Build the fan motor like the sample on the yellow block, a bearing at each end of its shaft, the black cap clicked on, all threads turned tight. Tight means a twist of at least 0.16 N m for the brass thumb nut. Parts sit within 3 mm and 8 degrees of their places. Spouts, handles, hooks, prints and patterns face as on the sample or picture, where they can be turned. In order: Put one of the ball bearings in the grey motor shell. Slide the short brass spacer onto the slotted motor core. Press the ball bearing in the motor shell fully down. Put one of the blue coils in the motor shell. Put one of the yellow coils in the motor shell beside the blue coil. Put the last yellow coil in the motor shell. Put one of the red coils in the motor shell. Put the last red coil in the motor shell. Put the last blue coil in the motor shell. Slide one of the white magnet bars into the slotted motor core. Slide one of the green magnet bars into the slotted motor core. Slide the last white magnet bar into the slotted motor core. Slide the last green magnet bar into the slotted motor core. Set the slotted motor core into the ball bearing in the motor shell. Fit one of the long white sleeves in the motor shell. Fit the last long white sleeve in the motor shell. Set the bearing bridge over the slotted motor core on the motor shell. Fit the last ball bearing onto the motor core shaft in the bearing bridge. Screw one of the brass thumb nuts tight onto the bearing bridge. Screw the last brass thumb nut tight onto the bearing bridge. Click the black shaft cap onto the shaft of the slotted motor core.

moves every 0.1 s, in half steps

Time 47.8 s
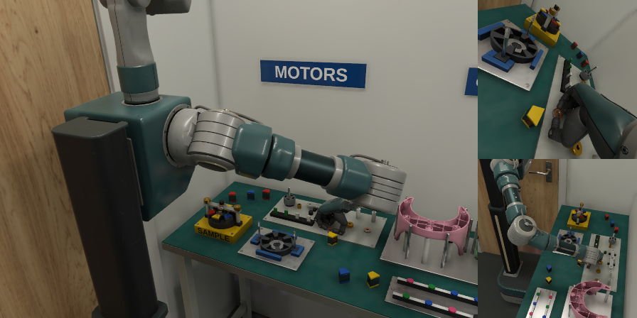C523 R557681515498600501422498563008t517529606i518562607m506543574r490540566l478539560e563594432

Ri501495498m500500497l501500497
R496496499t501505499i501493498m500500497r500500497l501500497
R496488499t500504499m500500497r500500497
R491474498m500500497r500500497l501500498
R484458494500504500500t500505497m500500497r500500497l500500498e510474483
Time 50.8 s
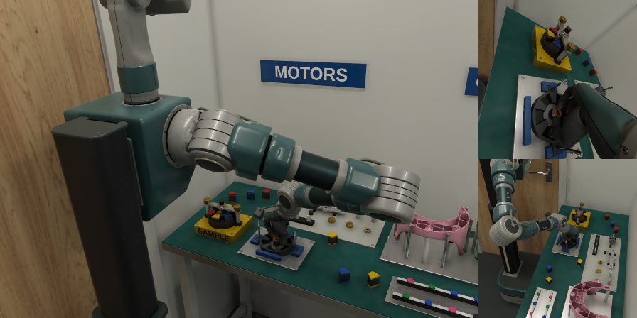C523 R514675498508600495455508589008t517531607i518562608m507545563r490543556l478542550e563590417

R498508499
R498510499
R499512498
hold
hold
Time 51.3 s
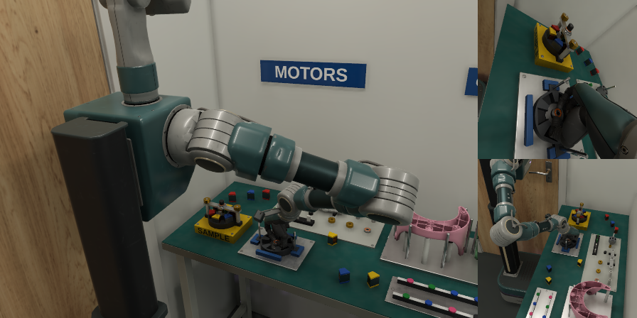C523 R514677498508600496455508589008t517531607i518562608m507545563r490543556l478542550e563591417

R498502499
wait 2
R498500499t500502499i500497499
R498496499t500499500i500499500
R498492499500500500500i500501500
R498490501t500498500i500502500
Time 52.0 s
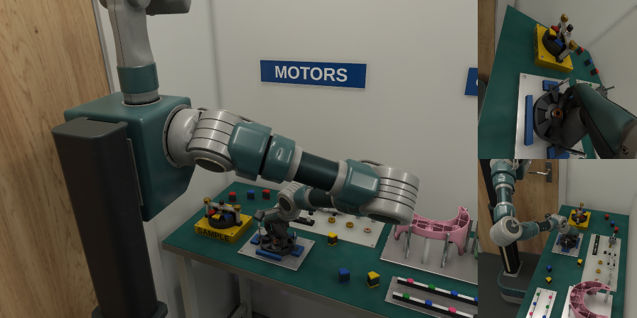C523 R514676498508600495455508589009t517530607i518563609m507545563r490543556l478542550e563591417

R498490501t500498500i500503500
R498492501t500497500i500503500
Ri500504500
hold
Ri500501500
R498498499
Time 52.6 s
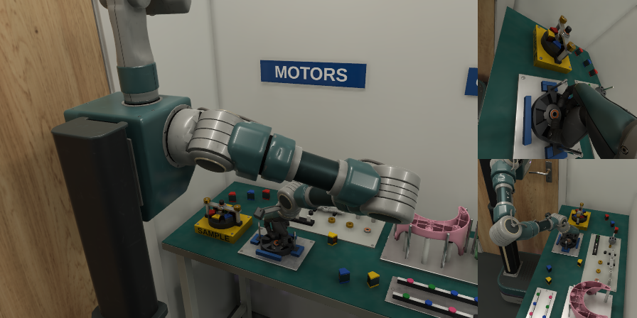C523 R514675498508600495455508589015t517526607i518567608m507545563r490543556l478542550e563590417

Rt501503499i499497499m500498512r500497510l501497509
Rt501506499i500494499
hold
Rt500503500i500495500r500500503
Ri500495500
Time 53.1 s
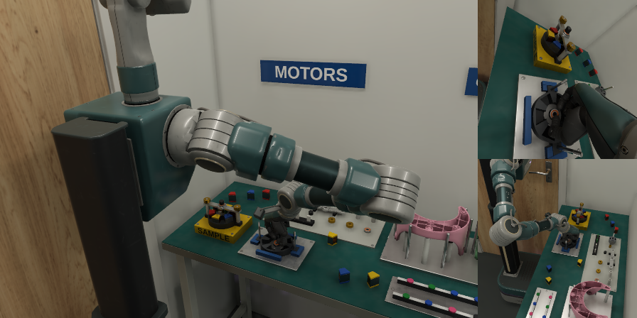C523 R514675498508600495455508589005t518532606i518561608m507543574r490540566l479539559e563590417

Rt500501500
Rt500502500i501495500
Rt500504500i501495500
Rt500504500i501495500
Rt500504500i500495500
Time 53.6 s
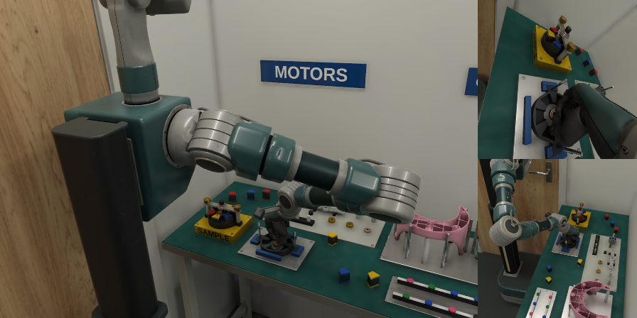C523 R514675498508600495455508589000t518535606i519554608m507543575r490540566l479539559e563590417

Rt500503500i500497500
Rt500503500
Rt500503500
R498500499t500504500
Rt500505500
Rt500504497i501495497m500500499r500500499
Rt500502498i500496498m500500497r500500497l501500497
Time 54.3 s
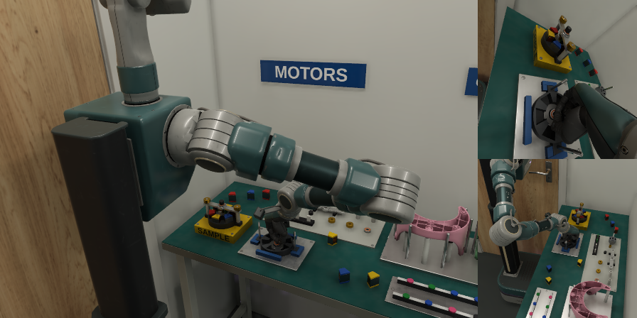C523 R514675498508600495455508589000t517541607i519552608m507543574r490540565l479539559e563590417

R498502499i501496498
Rm500500497r500500497
R498506501m500500497r500501498l500501498
R498508501m500500497r500501498e502496506
R498512499t501502499i500499499
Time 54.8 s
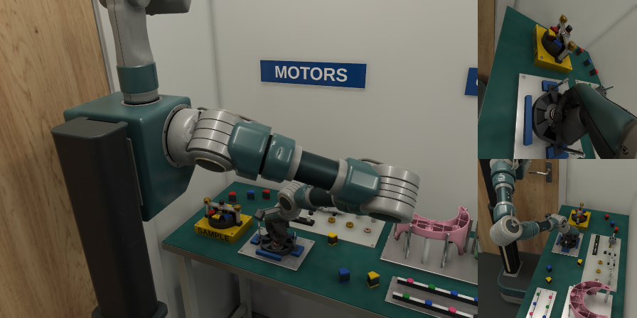C523 R514676498508600496455507589000t517539606i520550607m507543569r490541561l479540555e563590417

R498518499
R499524498t501502499
R499528498t500502499
R501534498i500501501
R501540496
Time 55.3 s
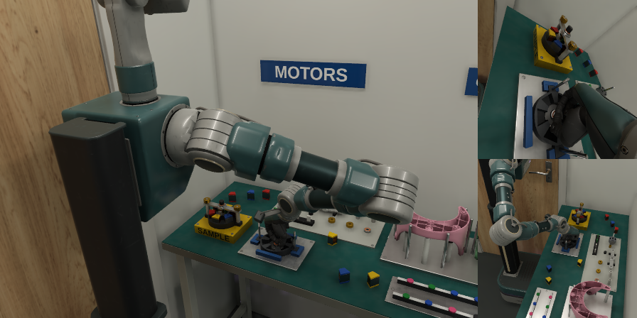C523 R514677499507600498454505589000t518537604i520548604m507543569r490541561l479540555e563591418

R501546496t500503501
R501550496
Rt500507501i500499503
R502546493t501514497i501493500m500501499r500500499
Rt502520493i502488496m500501498r500501498l500501498
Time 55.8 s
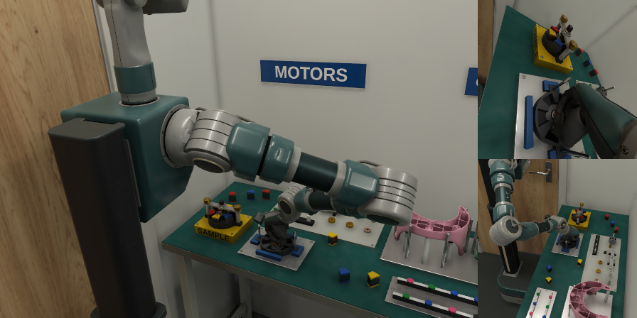C523 R513677499507600498454505589000t518537602i520549602m507544568r490541561l479540555e563591418

R502544493t502520492i502487495m500500497r500500497
R505534495m500500497l500501498
R505520495t503521493m500500497r500501497l500501498
R503504495l500501498
R503492495t503520492i503486493m500501498
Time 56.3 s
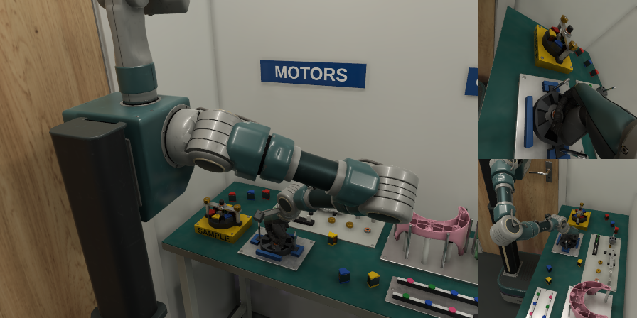C523 R514676498507600496454507589000t517540605i520550606m507544564r490542557l478542552e563591418

R501492498t503519489i503485490r499501499l500500499
hold
Rt503517489i503485489
Rt503518488
hold
Rt503516489i503487490m500500499r500500499
Rt502511492i502491493m500501497r500501498l500501498
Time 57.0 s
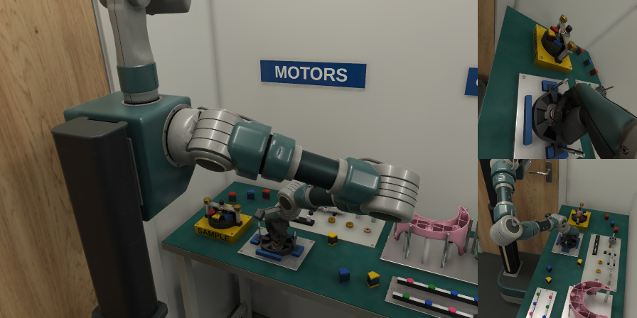C523 R514675498508600495455508589000t517541606i520550607m507545563r490543556l478542551e564590417

R498500499t501506495i501495496
Rt501502498i501499499m500501497r500501498
Rt500499499i500502500m500500501r500501500
Ri500502500m500499504r500499502l501499502
Rm500498506r500498504l501498504
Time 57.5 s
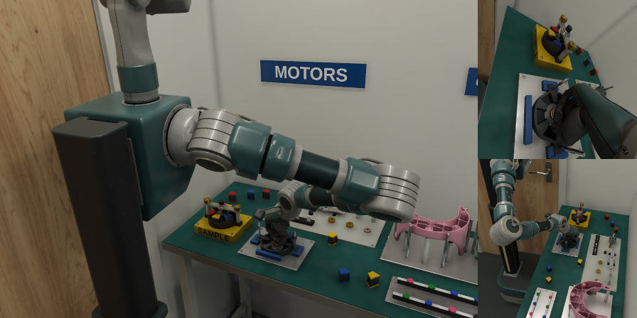C523 R514675498508600495455508589000t517539605i520552607m507545563r490543555l478542550e564590417

Rm500498505r500498504l501498504
Rt501507496i501494496m500499504r500499504l501499503
Rt503514491i503487491m500500501r500500501
R498502499t503517489i503485489m500501499r500500499l500501499
Rt502512492i502490493m500500497r500501497l500501498
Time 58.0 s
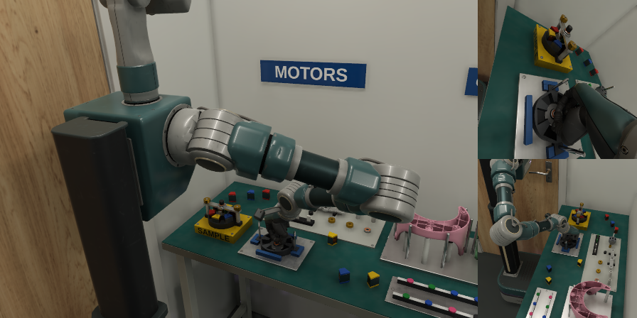C523 R514676498508600495455508589000t517540604i520551606m507544566r490542559l478541553e564590417

Rt502508495i502494496m500500497
Rt501503498i501498499m500500497r500501498l500501498
Rt501499500i501502501m500500497r500501498l500501498
Rm500501500r500500499l501500500
R499504502t500499500m500500503r500499502l501499502
